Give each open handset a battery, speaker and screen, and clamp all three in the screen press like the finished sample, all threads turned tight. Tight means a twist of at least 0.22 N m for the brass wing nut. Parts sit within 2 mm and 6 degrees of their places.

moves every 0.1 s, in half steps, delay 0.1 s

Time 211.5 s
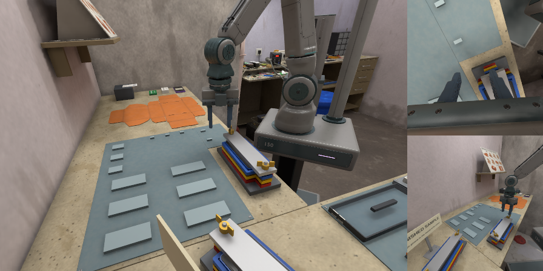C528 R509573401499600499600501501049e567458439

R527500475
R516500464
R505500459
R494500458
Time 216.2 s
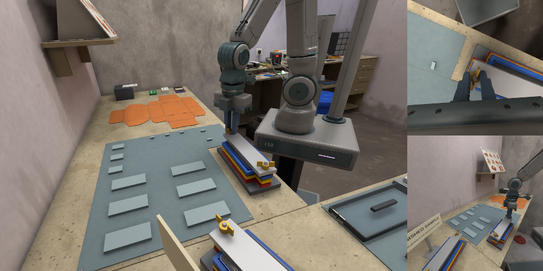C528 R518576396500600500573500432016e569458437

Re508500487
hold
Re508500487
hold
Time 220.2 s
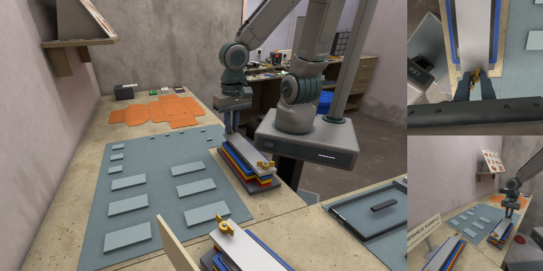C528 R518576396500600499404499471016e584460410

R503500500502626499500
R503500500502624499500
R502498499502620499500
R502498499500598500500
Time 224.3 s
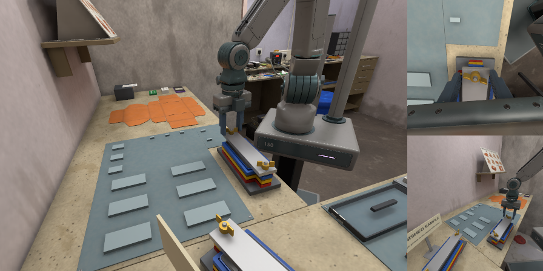C528 R518576396500600500584501554050e576458426

R500500500500380500500
R500500500500380500500
R500500500500380500500
R500500500500388500500
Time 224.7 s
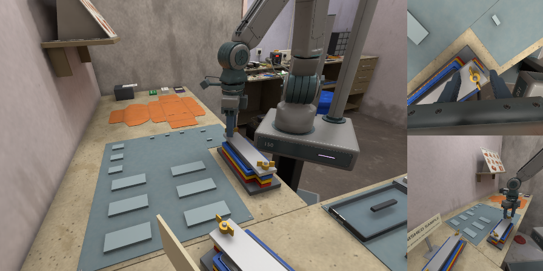C528 R518576396500600500517500599050e575458426

R500500500500422500500
R500500500500460500500
R500500500500482500500
R500500500500488500500
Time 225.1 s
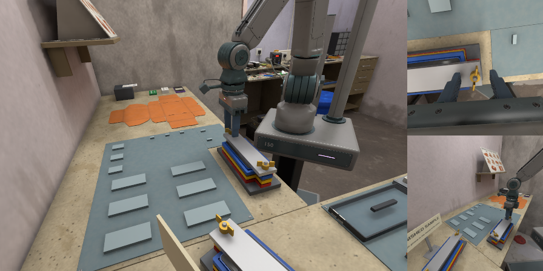C528 R518576396500600500470500595050e575458427

R502500499500490500500e495500511
R500500500500490500500e492498516
R498498501500492500500e492498516
R500498500498494501500e495498511
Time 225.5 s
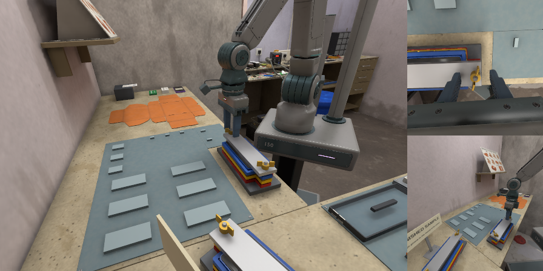C528 R518576396500600500462500593050e574458428

R502500499500496500500e498500507
hold
hold
hold
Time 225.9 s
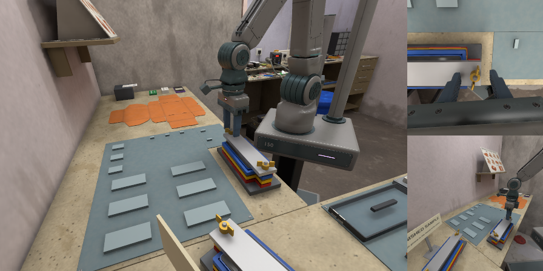C528 R518576396500600500460500592050e574458430

hold
R498500501500500500460
R500500500500500500460
R500500500500500500464
hold
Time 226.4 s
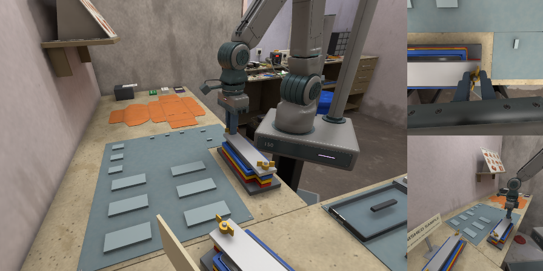C528 R518576396500600500460500592016e574458430

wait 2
R500500500500528500500
R500500500500558500500
R500500500500590500500
R500500500500608500500
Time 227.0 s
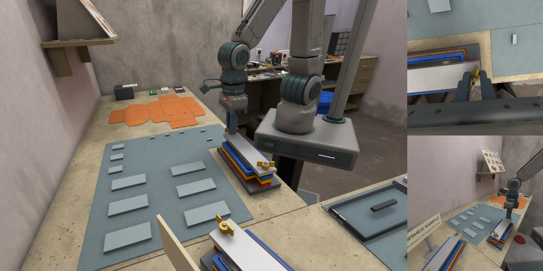C528 R518576396500600500478500598016e574458430

R500500500500618500500
R500500500500618500500
R500500500500620500500
R500500500500620500500
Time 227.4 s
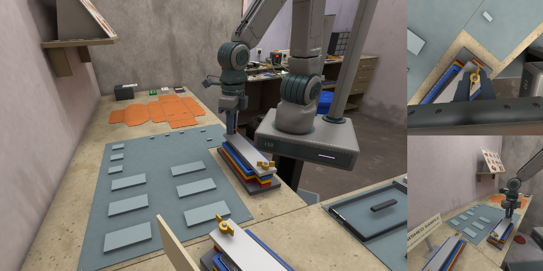C528 R518576396500600500553500585016e574458429

R500500500500620500500
R500500500500620500500
R500500500500620500500
R500500500500620500500
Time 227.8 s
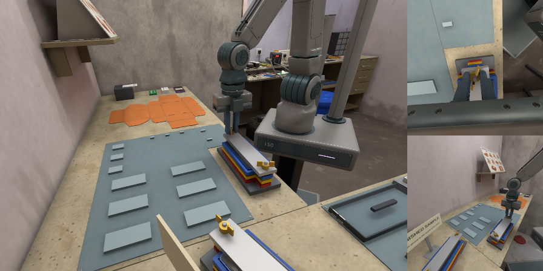C528 R518576396500600500598500518016e574458429

R500500500500620500500
R500500500500620500500
R500500500500620500500
R500500500500622500500
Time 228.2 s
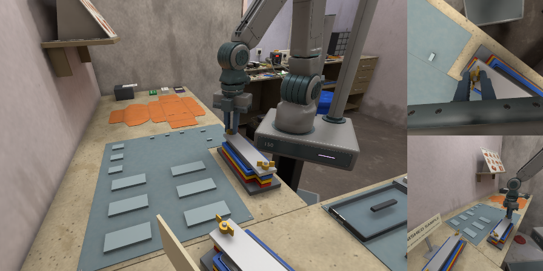C528 R518576396500600500580500440016e574458429

R500500500500622500500
R501500502500620500500
R500500500500620500500
R500500500500620500500
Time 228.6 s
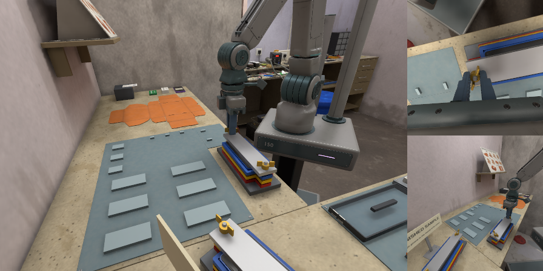C528 R518576396500600500508500400016e574458429

R500500500500620500500
R500500500500620500500
R500500500500620500500
R502500499500622500500
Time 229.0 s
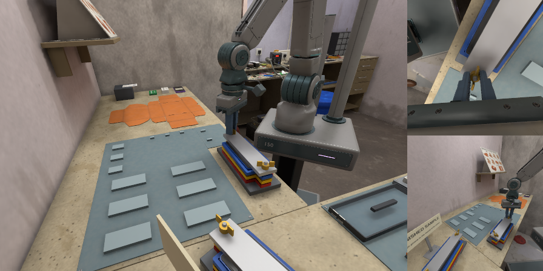C528 R518576396500600500432499427016e574458429

R502500499500622500500
R502500499500620500500
R500500500500620500500
R500500500500614500500
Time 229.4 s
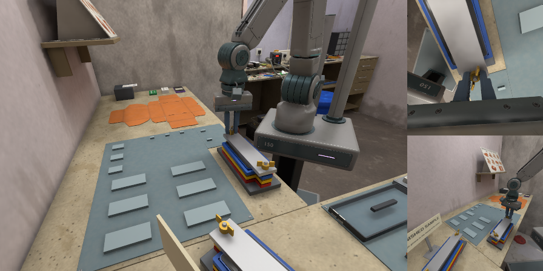C528 R518576396500600500400500501016e574458428

R500500500500580500500
R500500500498544501500
R500500500498524501500
R500500500500518500500
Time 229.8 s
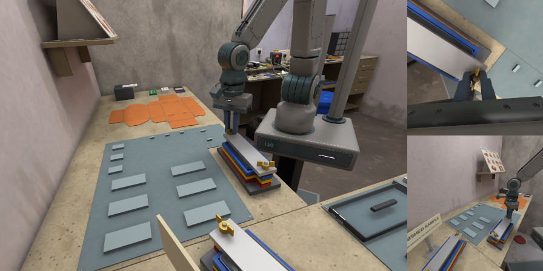C528 R518576396500600500417500556016e574458428

R500500500500518500500
R500500500500518500500
R500500500500518500500
R500500500500516500500
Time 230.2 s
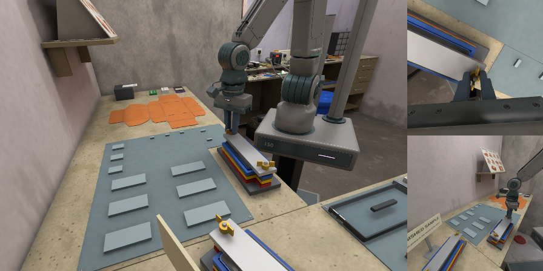C528 R518576396499600500425500566016e574458428

R500500500500516500500
R500500500500518500500
R500500500500518500500
R502502499500518500500
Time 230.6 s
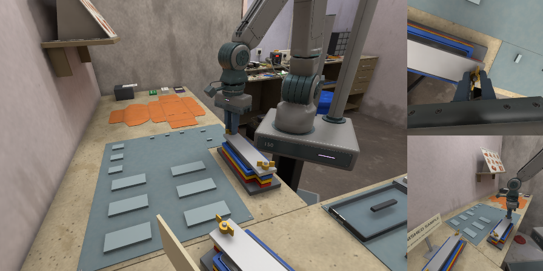C528 R518576396499600500433500575016e574458428

R502502499500518500500e503500488
R502502499499518498500e507502480
R502502499500516497500e513502471
R500502500500516500500e516504468
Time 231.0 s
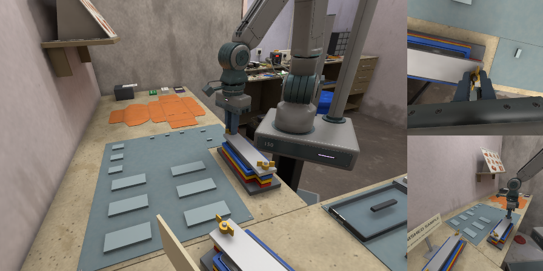C528 R518576396499600499443500582016e575457427

R500502500500516500500e518504470
R500502500500516500500e514504472
R500502500500514500500e513504473
R500502500500514500500e513504471
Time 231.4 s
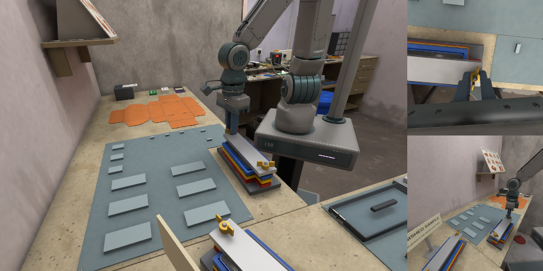C528 R518576396500600499452500588016e578458421

R500500500500512500500
R500500500500508500500e508502484
hold
hold
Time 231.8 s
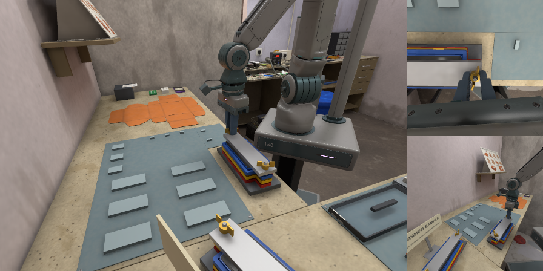C528 R518576396500600499459500591016e580459417

hold
R500500500500500500534
hold
hold
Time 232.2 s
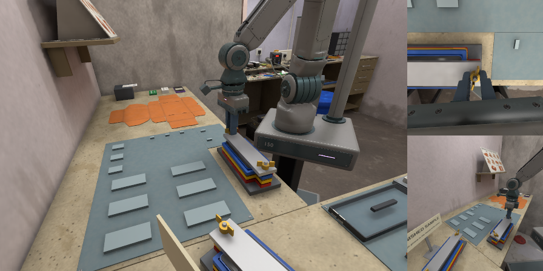C528 R518576396500600499460500592017e580459417

hold
hold
hold
R500500500500472500500e504502495
R500500500501442502500
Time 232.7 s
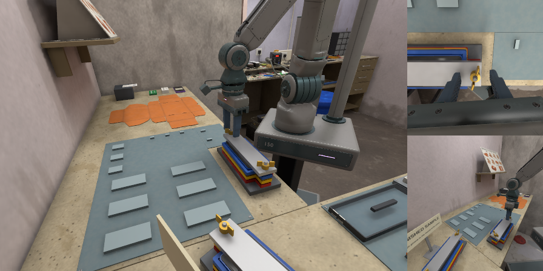C528 R518576396500600499460500592050e580459417

R500500500501410502500
R500500500500392500500
R500500500500384500500
R500500500500382500500
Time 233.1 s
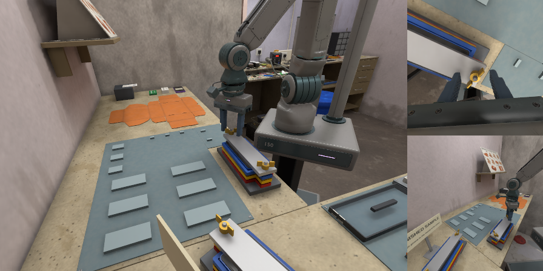C528 R518576396499600500418500557050e579458420

R501500502500380500500
R500500500500380500500
R500500500500380500500
R500500500500380500500
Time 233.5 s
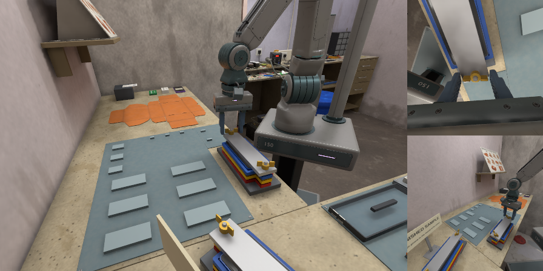C528 R518576396499600499402499478050e577458423

R500500500500380500500
R500500500500380500500
R500500500500380500500
R500500500500380500500
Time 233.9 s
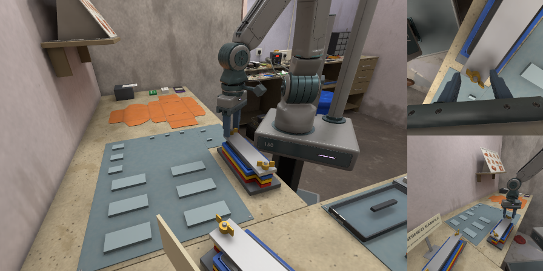C528 R518576396500600499451499413050e576458425

R500500500500380500500
R498500501500380500500
R498500501500380500500
R500500500500380500500
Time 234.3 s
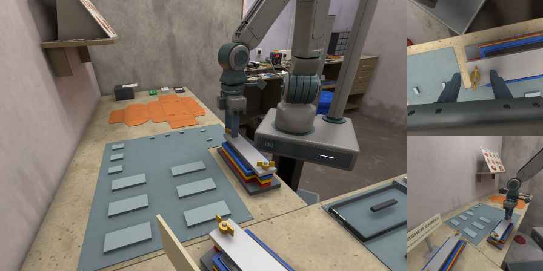C528 R518576396500600499532499405050e576458425

R502500499501380502500
R500500500501380502500
R500500500500380500500
R500500500500380500500
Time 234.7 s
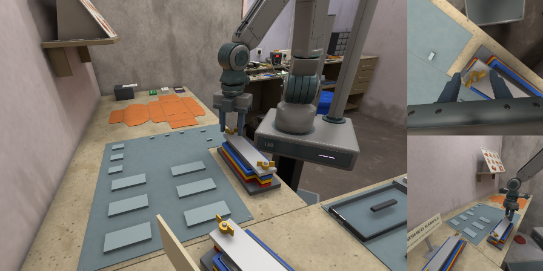C528 R518576396500600500592500460050e575458426

R500500500500382500500
R500500500500380500500
R500500500500380500500
R500500500500380500500
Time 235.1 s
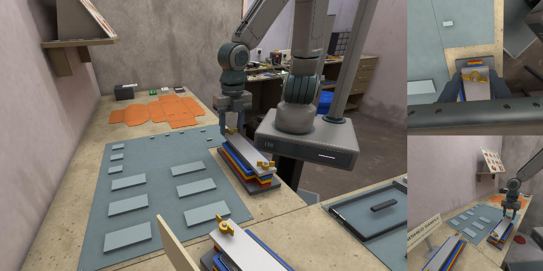C528 R518576396500600500591500540050e575458427

R500498500500380500500
R499498498500380500500
R500500500498380501500
R500500500498388501500
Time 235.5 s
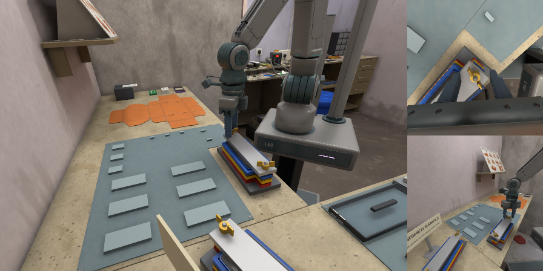C528 R518576396500600500531500595050e575458427

R500500500500422500500
R500500500500460500500
R500500500500484500500
R500500500500490500500
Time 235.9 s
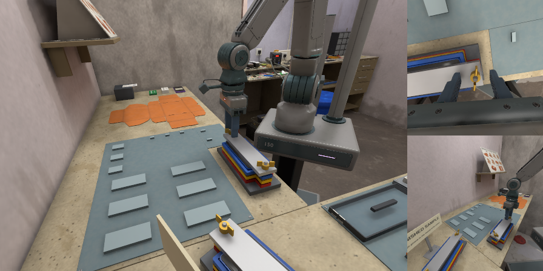C528 R518576396500600500475500597050e575458427

R500500500500490500500
R500500500500490500500
R501500502500490500500
R500500500500488500500e495500506
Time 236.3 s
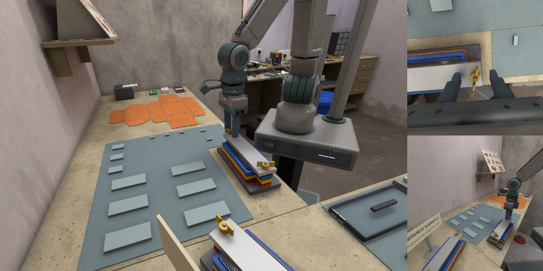C528 R518576396500600500468500595050e575458428

R500500500500488500500
R498500501500492500500e494500512
Re496500508
hold
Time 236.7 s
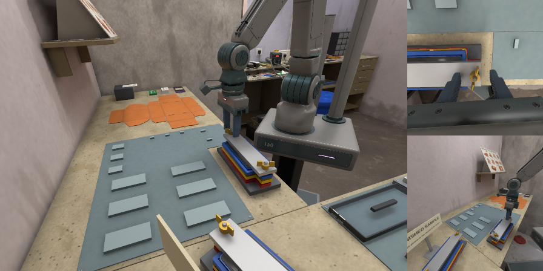C528 R518576396500600500461500592050e574458429

hold
hold
R500500500500500500460
R500498500500500500460
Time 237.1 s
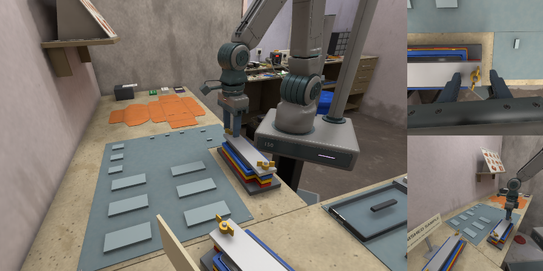C528 R518576396500600500461500592050e573458429

R500498500500500500461
hold
hold
hold
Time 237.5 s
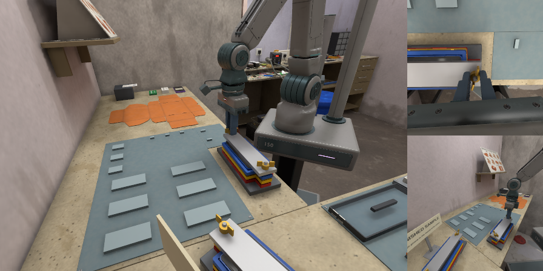C528 R518576396500600500461500592016e573458429

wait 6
R500498500500526500500
R500498500500556500500
R500498500500588500500
R500498500500606500500
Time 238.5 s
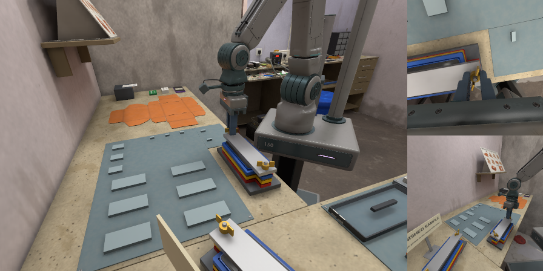C528 R518576396500600500485500599016e574458429

R500498500500616500500
R498498501500618500500
R498498501500618500500
R498498501500620500500
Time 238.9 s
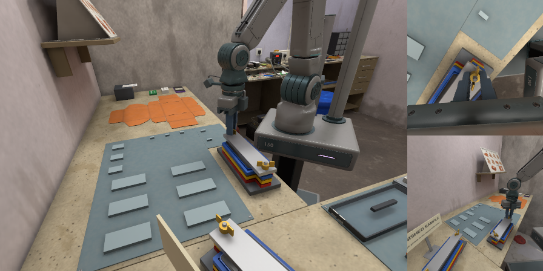C528 R518576396500600500560500580016e574458429

R498498501500620500500
R498498501500618500500
R498498501500618500500
R498498501500618500500
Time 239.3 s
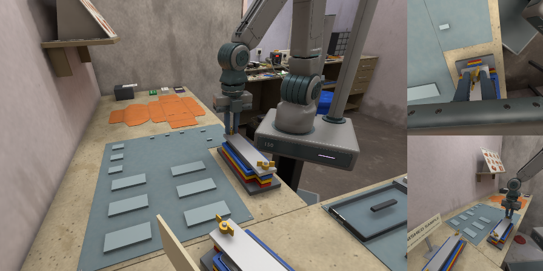C528 R518576396500600500599500511016e574458429

R498498501500618500500
R500498500500620500500
R500498500500620500500
R500498500499618498500
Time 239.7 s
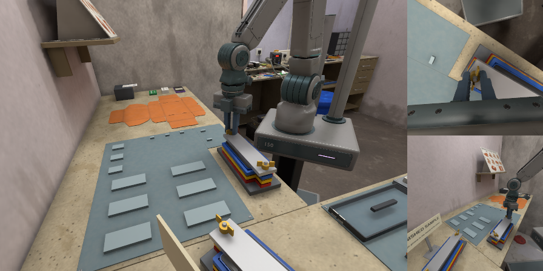C528 R518576396500600500575500434016e574458429

R500498500499618498500
R500498500500620500500
R500498500500620500500
R500498500500614500500
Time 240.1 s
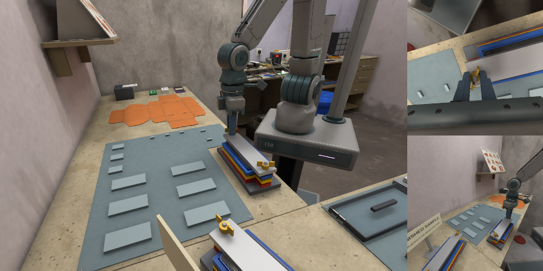C528 R518576396500600500503500400016e574458428

R500498500500592500500
R500498500500566500500
R500498500500536500500
R500498500500516500500
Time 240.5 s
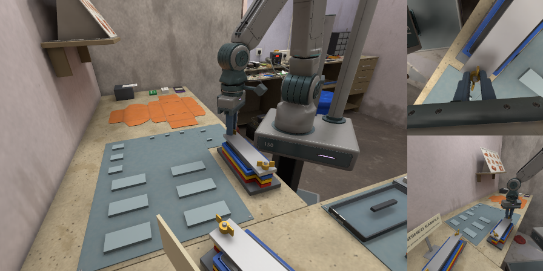C528 R518576396500600500448500415016e574458428

hold
hold
R500498500500522500500
R500498500500546500500
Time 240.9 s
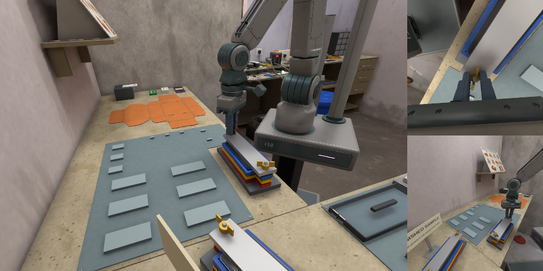C528 R518576396500600500444500417016e574458428

R500498500500570500500
R500498500500584500500
R500498500500594500500
R500500500500594500500
